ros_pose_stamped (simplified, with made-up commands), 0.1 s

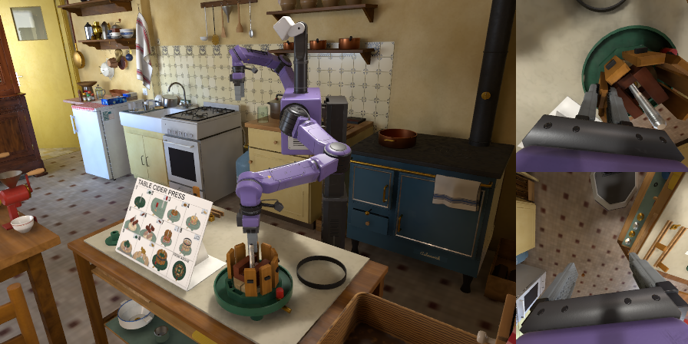R 370 -206 486, 0 0 -100, 0 100 0, 94. L 181 682 149, -1 0 -100, -9 100 0, 22. Base. Camera -3 1705 794, 14 -93 -35, -99 -14 -4
right_pose: {position: {x: 0.3704, y: -0.2061, z: 0.4865}, orientation: {x: -0.001, y: 1.000, z: 0.000, w: 0.001}}
right_gripper: {position: 0.0940}
left_pose: {position: {x: 0.1814, y: 0.6817, z: 0.1494}, orientation: {x: 0.043, y: -0.999, z: -0.001, w: 0.003}}
left_gripper: {position: 0.0217}
base: {forward: 0.0000, left: 0.0000, turn_left: 0.000}

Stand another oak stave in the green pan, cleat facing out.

right_pose: {position: {x: 0.3704, y: -0.2062, z: 0.4864}, orientation: {x: -0.001, y: 1.000, z: 0.001, w: 0.001}}
left_pose: {position: {x: 0.1831, y: 0.6783, z: 0.1812}, orientation: {x: 0.043, y: -0.999, z: -0.001, w: 0.002}}
left_gripper: {position: 0.0337}
